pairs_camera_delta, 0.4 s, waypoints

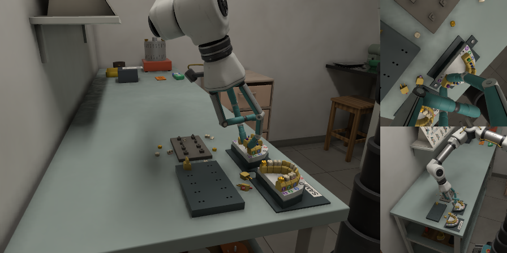R 120 35 599, 33 83 45, 86 -46 21, 41, tips 0 53 154, 12 6 200, -13 7 201. Base. Camera 311, -1 -93 -36

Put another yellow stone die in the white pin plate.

position x=+2 y=+11 z=+5 rotation rx=+0.1 ry=+0.0 rz=+0.1 grip=-15 thumb thumb_x=+0 thumb_y=+1 thumb_z=+0 index index_x=-6 index_y=-1 index_z=-2 middle middle_x=+7 middle_y=-2 middle_z=-2 | base forward=+0 left=+0 turn_left=+0.0
